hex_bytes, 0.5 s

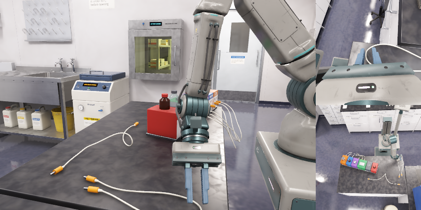R 89 317 431, -3 74 -67, -100 -1 4, 22. Base. Camera 1203, 0 24 97, 100 -1 0

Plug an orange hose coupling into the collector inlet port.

8668F258C6C97FA95CCD3800800800
